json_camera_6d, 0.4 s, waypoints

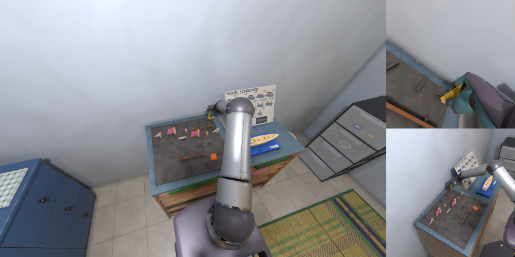R 136 -100 1076, -2 61 79, -25 -77 59, 0, tips 15 41 124, 23 53 125, 6 54 125, -10 40 60, -21 40 54. Base. Head -16 47. Camera 812, 0 -67 -74
{"arm": {"position": [0.136, -0.100, 1.076], "rotation": [-0.969, 0.184, -0.165, -0.246, -0.773, 0.585], "gripper": 0.000, "thumb": [0.015, 0.041, 0.124], "index": [0.023, 0.053, 0.125], "middle": [0.006, 0.054, 0.125], "ring": [-0.010, 0.040, 0.060], "little": [-0.021, 0.040, 0.054]}, "base": [0.000, 0.000, 0.000], "head": [-0.278, 0.826]}

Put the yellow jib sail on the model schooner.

{"arm": {"position": [0.215, -0.061, 0.996], "rotation": [-0.967, 0.191, -0.170, -0.255, -0.770, 0.585], "gripper": 0.000, "thumb": [0.017, 0.054, 0.119], "index": [0.022, 0.047, 0.123], "middle": [0.005, 0.048, 0.122], "ring": [-0.010, 0.041, 0.058], "little": [-0.021, 0.041, 0.052]}, "base": [0.000, 0.000, 0.000], "head": [-0.278, 0.827]}
